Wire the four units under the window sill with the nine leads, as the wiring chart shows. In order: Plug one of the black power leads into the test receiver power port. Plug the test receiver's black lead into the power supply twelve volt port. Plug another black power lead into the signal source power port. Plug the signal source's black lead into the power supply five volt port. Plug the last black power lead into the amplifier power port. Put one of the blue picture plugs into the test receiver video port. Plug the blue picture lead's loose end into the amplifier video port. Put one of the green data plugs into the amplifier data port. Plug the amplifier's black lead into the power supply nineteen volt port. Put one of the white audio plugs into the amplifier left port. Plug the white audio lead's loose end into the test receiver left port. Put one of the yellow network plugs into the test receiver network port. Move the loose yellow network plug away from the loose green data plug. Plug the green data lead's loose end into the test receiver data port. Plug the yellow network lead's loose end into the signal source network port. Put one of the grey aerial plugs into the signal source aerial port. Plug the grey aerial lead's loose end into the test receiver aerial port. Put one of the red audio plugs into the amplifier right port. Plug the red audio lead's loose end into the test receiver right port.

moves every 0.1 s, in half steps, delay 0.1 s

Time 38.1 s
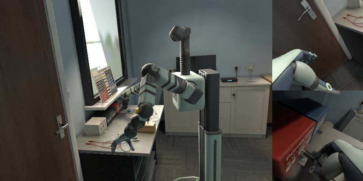C514 R448677730456589506530508595000t514530590i516545592m505537555r492536548e512599670 L473638479502598517599500485081t513510603i518411604m503410605r489410602e516544501

Rt502506497i501493496r500500499
Rt502507497
R501494497501500504500t502509496i502490494
R502492499503500507500t502510496m500501499
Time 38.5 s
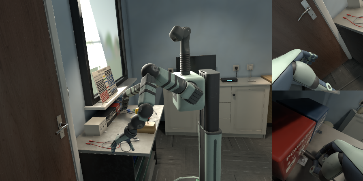C514 R448678730456589507531508595000t514530590i516545592m505537554r492536547e512600670 L473638479502598517599500485081t513510603i518411604m503410605r489410602e516544501

R502490499504502509500
R499488498504502511500t502510495
R500488500504500511500i502490493
R497488499503500512500
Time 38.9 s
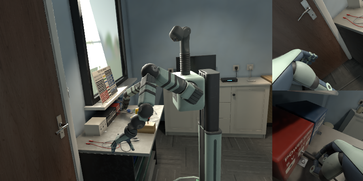C514 R448677730451587509531507595000t514531590i516545592m506538553r492536547e514596673 L473638479502598517599500485081t513510603i518411604m503410605r489410602e516544501

R495488498502500510500
R490490496
R486490497
R481490495
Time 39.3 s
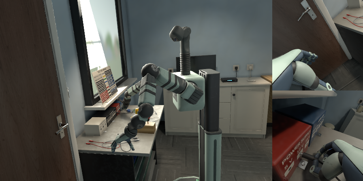C514 R448676731447584511531507595000t514531590i516545592m505538553r492536547e515595675 L473638480502598517599500485081t513510603i518411604m503410605r489410602e516544501

R480492493
R475492493
R473492491
R470490488
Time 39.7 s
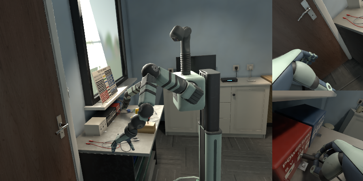C514 R447675732447584511532507595000t513532589i516546592m505538553r492536547e514596674 L474638480502598517599500485081t513510603i518411604m503410605r489410602e516544501

R472492490
hold
hold
hold
